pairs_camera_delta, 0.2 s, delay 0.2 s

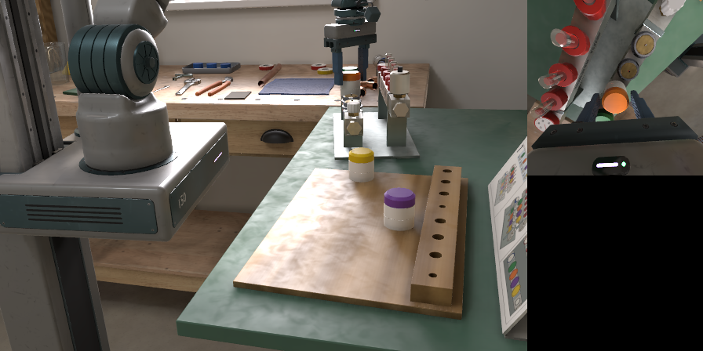R 197 -222 1278, 6 93 36, -87 22 -43, 56. Base. Camera 397, -6 -93 -36

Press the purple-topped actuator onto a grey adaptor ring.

position x=-3 y=-31 z=-39 rotation rx=+0.0 ry=-0.9 rz=-0.4
